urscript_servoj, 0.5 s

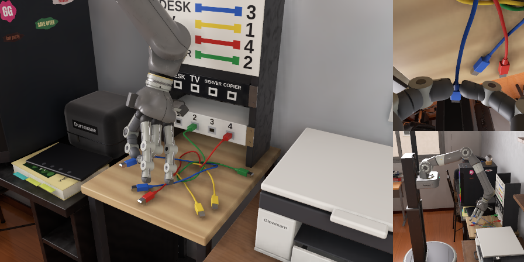R joints 5 68 -24 86 4 65 59, 500 -202 54, -40 6 -91, -36 -93 9, 6, tips 0 -18 159, 30 96 176, 0 11 160, -30 98 175. Torso joints 913. Camera -58 -725 495, 76 49 -44, 54 -84 0
servoj([0.0870, 1.1800, -0.4104, 1.5039, 0.0707, 1.1283, 1.0299])
rq_move(244)
set_thumb([0.000, -0.018, 0.159])
set_index([0.030, 0.096, 0.176])
set_middle([0.000, 0.011, 0.160])
set_ring([-0.030, 0.098, 0.175])
set_torso([0.913])

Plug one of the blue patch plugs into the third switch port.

servoj([-0.0112, 1.0782, -0.3858, 1.6727, -0.2370, 0.8904, 0.6725])
rq_move(255)
set_thumb([0.000, -0.005, 0.151])
set_middle([0.000, -0.007, 0.149])
set_ring([-0.030, 0.097, 0.176])
set_torso([0.912])
